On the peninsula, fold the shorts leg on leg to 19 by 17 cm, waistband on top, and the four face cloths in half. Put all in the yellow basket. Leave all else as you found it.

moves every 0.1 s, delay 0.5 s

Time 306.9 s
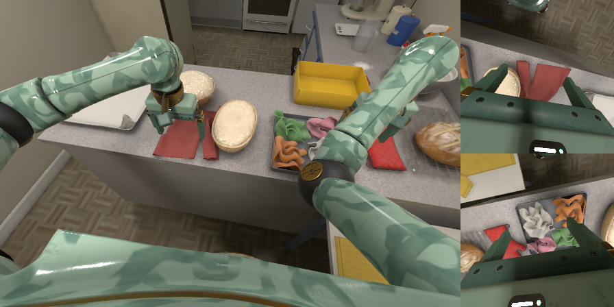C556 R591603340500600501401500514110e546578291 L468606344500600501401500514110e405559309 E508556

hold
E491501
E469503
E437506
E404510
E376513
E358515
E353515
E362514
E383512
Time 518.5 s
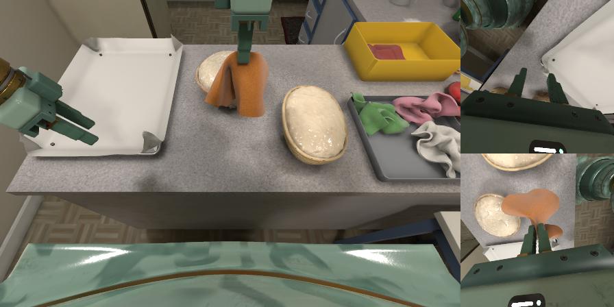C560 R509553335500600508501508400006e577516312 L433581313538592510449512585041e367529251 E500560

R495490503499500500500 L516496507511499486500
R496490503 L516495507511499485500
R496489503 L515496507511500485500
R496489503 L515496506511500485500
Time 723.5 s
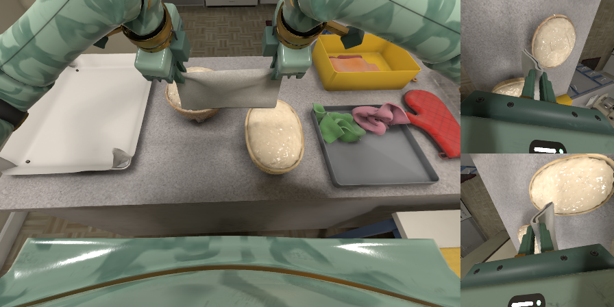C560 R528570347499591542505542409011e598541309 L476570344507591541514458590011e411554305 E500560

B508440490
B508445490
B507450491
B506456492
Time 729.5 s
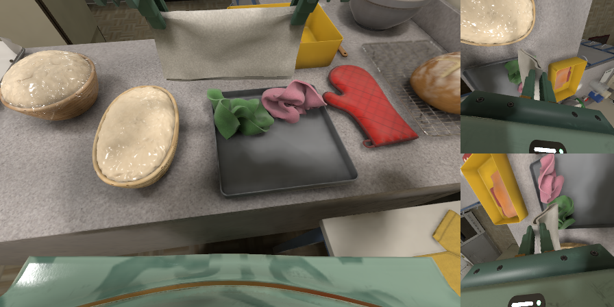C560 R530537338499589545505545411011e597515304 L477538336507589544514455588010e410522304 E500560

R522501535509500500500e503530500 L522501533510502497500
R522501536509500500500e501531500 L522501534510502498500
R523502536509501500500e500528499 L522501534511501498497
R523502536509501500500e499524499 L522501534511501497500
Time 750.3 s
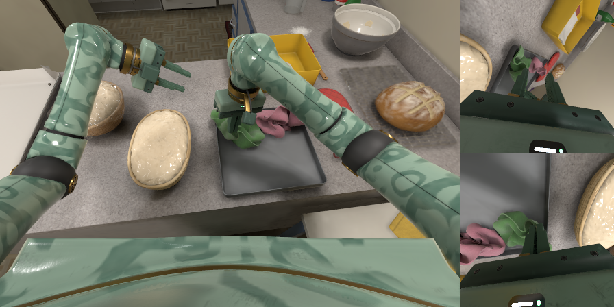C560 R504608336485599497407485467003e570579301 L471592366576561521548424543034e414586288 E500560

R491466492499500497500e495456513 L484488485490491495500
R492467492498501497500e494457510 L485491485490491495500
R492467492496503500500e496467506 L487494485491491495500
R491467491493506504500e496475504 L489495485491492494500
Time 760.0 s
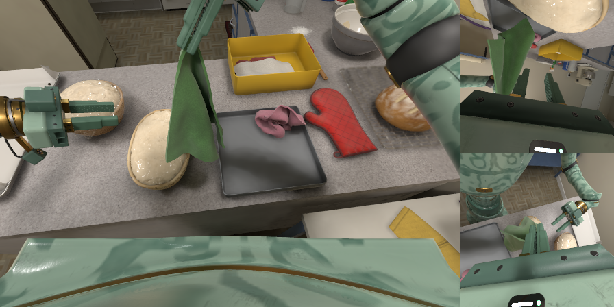C560 R489538316449574456417444502002e571539316 L443577322581541543453500588031e382582234 E500560

R508502501508486497500 L500500500
R508501501507484498500
R508502501507483499500e503492499
R508501501507483499500e505487498
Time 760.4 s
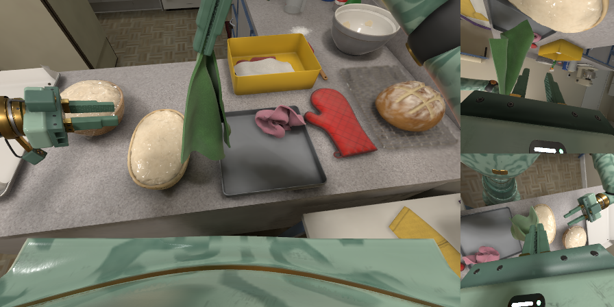C560 R494541318465588468409459488002e572530316 L443577322581541543453500588031e382582234 E500560

R508501502507484499500e505489498
R507501501507483499500e504490498
R507502501507483499500e504490498
R506501502507483499500e504490498
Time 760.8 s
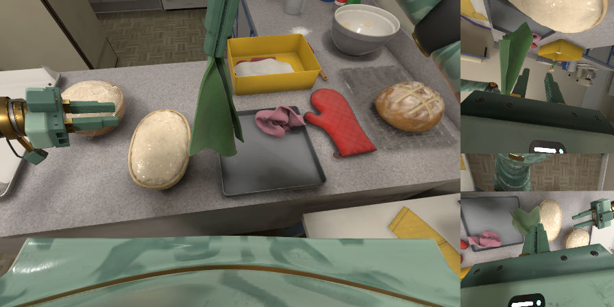C560 R498542319475594475411468468002e572527315 L443577322581541543453500588031e382582234 E500560

R506501501507484499500e503492498
R506501501506484499500e503493498
R505500502507483499500e503493498
R504501502507483499500e502492498
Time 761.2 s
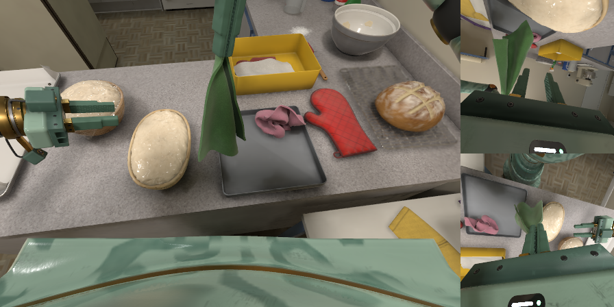C560 R501542320482596479422473444002e573522315 L443577322581541543453500588031e382582234 E500560

R504500501507483499500e502492498
R503500501507483499500
R502500501507484499500
R501500501505483498500e499496499
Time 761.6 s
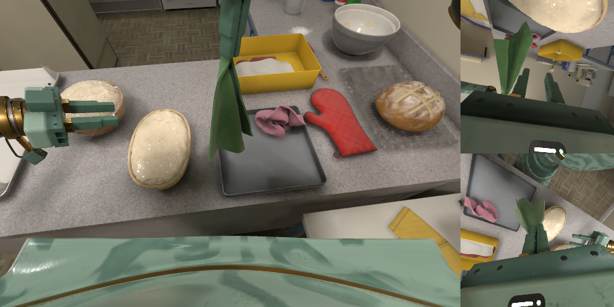C560 R503543321487598485437480425002e575518314 L443577322581541543453500588031e382582234 E500560

R501500501504482497500e498491498
R501499501504482497500e497490498
R500498501504482497500e497488497
R500499502504482497500
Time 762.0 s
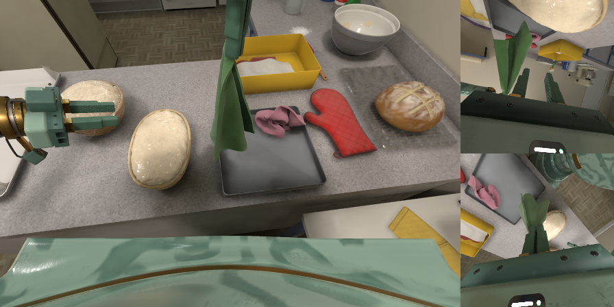C560 R505543322492599492458490410002e575516313 L443577322581541543453500588031e382582234 E500560

R500499503504482497500
R500499503504482497500e496495499
R500499503504482496500
R500498503505482497500e497492498
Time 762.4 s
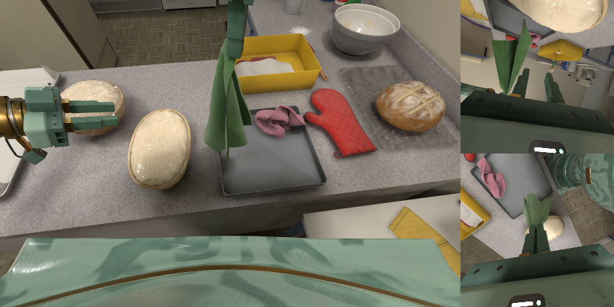C560 R505543322496600497482497402002e575514313 L443577322581541543453500588031e382582234 E500560

R500497504504481497500e498493498
R500498505504481497500e498493498
R499498505504482497500e498494498
R499498504504482497500
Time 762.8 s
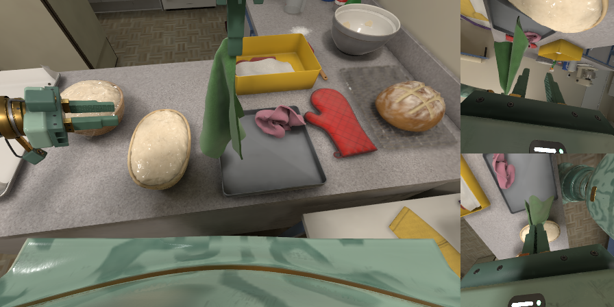C560 R505543323501600502509502400002e573511312 L443577322581541543453500588031e382582234 E500560

R499498504504482497500
R498498504504482497500e497499500
R498497505504482497500e498497499
R499497505504482497500e498499500
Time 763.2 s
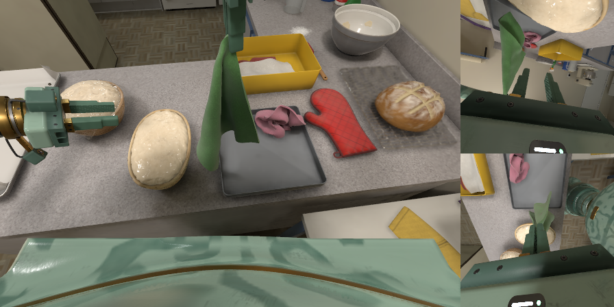C560 R505543326505599509535507407002e572508312 L443577322581541543453500588031e382582234 E500560

R499497505505482497500e499499500
R497497505506484497500
R496497505508486498500
R495496505509487498500
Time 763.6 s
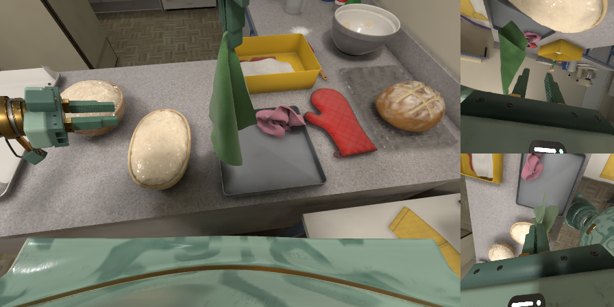C560 R504542327506599516559510420002e571508311 L443577322581541543453500588031e382582234 E500560

R494495506509487498500
R492495506509487498500e498503501
R491496506509487498500e498503501
R492495506509487499500
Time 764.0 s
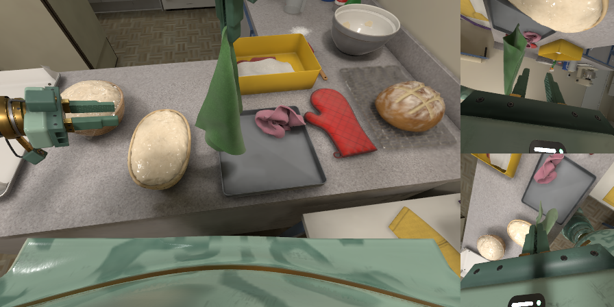C560 R504541330505597524578511438002e570507311 L443577322581541543453500588031e382582234 E500560

R492495505508487499500
R493495505508487498500
R494496504508488498500
R496497502506493499500
